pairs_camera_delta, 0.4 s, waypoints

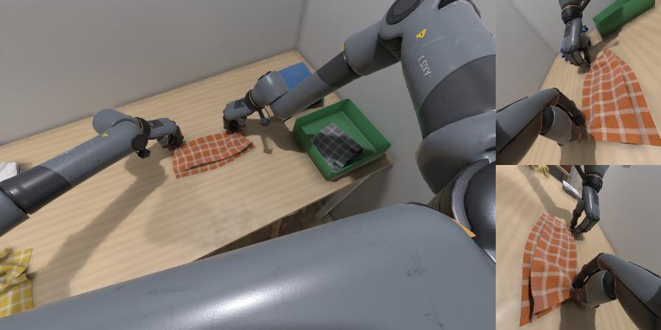R -39 -124 790, 2 44 90, -99 -13 8, 0, tips 17 45 123, 25 60 124, 6 50 125, -13 50 120. L -247 -65 759, 0 47 88, -65 67 -35, 0, tips 17 -39 124, 25 -58 125, 6 -52 126, -13 -48 121. Base. Camera 662, 0 -46 -89

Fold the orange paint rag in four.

R: position x=+0 y=+2 z=+4 rotation rx=-0.8 ry=+0.5 rz=+0.5 thumb thumb_x=+3 thumb_y=+25 thumb_z=-12 index index_x=-1 index_y=-13 index_z=-5 middle middle_x=+0 middle_y=-9 middle_z=-4 ring ring_x=+0 ring_y=-1 ring_z=+1 | L: position x=+0 y=+2 z=+4 rotation rx=+0.0 ry=+0.1 rz=-0.1 thumb thumb_x=+3 thumb_y=-29 thumb_z=-13 index index_x=-1 index_y=+17 index_z=-6 middle middle_x=+0 middle_y=+10 middle_z=-6 ring ring_x=+0 ring_y=+0 ring_z=+0 | base forward=+0 left=+0 turn_left=+0.0
